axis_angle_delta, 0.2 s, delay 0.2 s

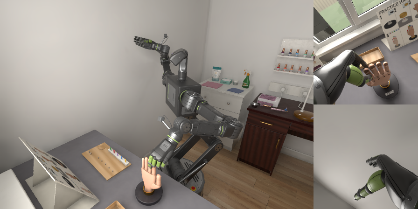R 273 -278 673, 88 39 27, 37 -92 14, 96, tips 15 -12 123, 21 106 124, 4 106 125, -13 107 122, -28 104 102. L 383 575 212, 22 -15 -96, -80 -59 -9, 11, tips 16 -28 124, 17 -62 125, 6 -45 63, -11 -43 56, -22 -42 51. Base. Camera 535 1161 789, -25 -87 -42, -96 27 1

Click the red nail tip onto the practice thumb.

right position: 0.0 0.0 0.0; rotation: 0.47 0.88 -0.02 0.1
left position: -0.1 -0.1 1.5; rotation: 0.87 -0.47 -0.15 0.1; gripper: 1.2; thumb: 0.0 0.1 0.0; index: 0.0 -0.2 0.0; middle: 0.0 0.0 0.2; ring: 0.0 0.1 0.1; little: 0.1 0.1 0.1
base: 0.0 0.0 0.0
